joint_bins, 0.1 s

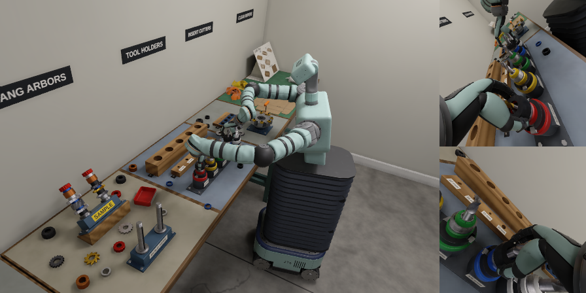R joints 103 18 -75 97 106 -132 162, 473 79 131, 0 0 -100, 95 -31 0, 42, tips 13 11 105, 21 66 105, 5 66 105. L joints 78 80 -67 72 159 -90 -51, 551 369 131, 0 0 -100, -14 99 0, 42, tips 14 -12 105, 20 -66 105, 6 -67 105. Torso joints 185. Base. Camera 255 1501 1002, 15 -82 -55, -97 -22 6

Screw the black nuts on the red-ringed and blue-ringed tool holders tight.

125 131 133 134 123 129 118 92 128 123 128 129 131 128 128 131 128 123 132 137 136 119 136 137 93 129 133 128 128 125 128 128 125 128 126 128 128 128
